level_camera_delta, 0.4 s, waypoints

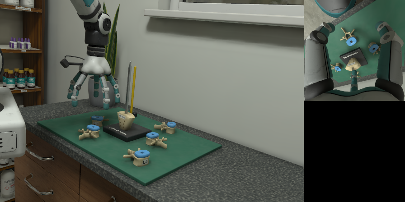R -176 248 939, 0 100 -1, 53 1 85, 152, tips 0 -82 147, 82 -26 147, 50 69 147, -50 69 147, -81 -26 147. Base. Camera 391, 3 24 97, 99 -10 0

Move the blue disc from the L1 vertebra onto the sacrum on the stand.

R472502556495506500472t500511500i484505500m490486500r510487500l516505500 B500500500
